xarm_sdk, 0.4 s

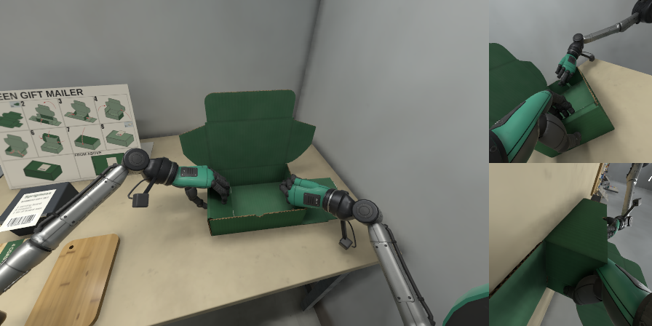R 477 -229 55, 91 -7 -40, 8 100 -1, 0, tips 14 39 125, 23 52 126, 6 52 124, -10 43 56, -22 42 51. L 445 9 62, -5 -29 -95, -4 96 -29, 38, tips 15 -21 125, 21 -73 126, 4 -75 126, -13 -74 122, -27 -75 109. Base. Head -10 38. Camera 116 -13 504, 72 -14 -68, -17 -98 1
right.set_servo_cartesian([477.1, -229.0, 54.9, -178.3, 66.4, 177.2])
right.set_gripper_position(0)
right.move_thumb(14.0, 39.5, 124.5)
right.move_index(23.1, 51.8, 125.5)
right.move_middle(6.1, 52.2, 124.1)
right.move_ring(-10.3, 43.0, 56.0)
right.move_little(-21.9, 41.6, 50.6)
left.set_servo_cartesian([444.7, 9.2, 61.6, -163.0, -3.7, -178.7])
left.set_gripper_position(338)
left.move_thumb(14.7, -20.8, 124.6)
left.move_index(21.1, -73.3, 125.8)
left.move_middle(4.0, -74.7, 125.8)
left.move_ring(-12.6, -73.9, 121.7)
left.move_little(-27.4, -75.3, 109.1)
base.move(0.0, 0.0, 0.0)
head.move(-9.9, 38.4)

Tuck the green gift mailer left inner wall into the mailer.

right.set_servo_cartesian([478.1, -228.9, 46.1, -178.3, 69.2, 178.0])
right.move_thumb(18.2, 66.1, 112.8)
right.move_index(20.2, 39.1, 120.1)
right.move_middle(5.3, 43.1, 118.9)
right.move_ring(-10.4, 43.2, 55.9)
right.move_little(-21.4, 41.6, 50.5)
left.set_servo_cartesian([440.7, 9.2, 32.1, -173.8, -14.4, -178.4])
left.set_gripper_position(329)
left.move_thumb(14.5, -21.0, 124.9)
left.move_index(21.1, -73.0, 125.5)
left.move_middle(4.0, -72.7, 125.8)
left.move_ring(-12.6, -74.3, 121.7)
left.move_little(-27.4, -76.1, 109.4)
base.move(0.1, 0.1, 0.0)
head.move(-10.0, 38.3)
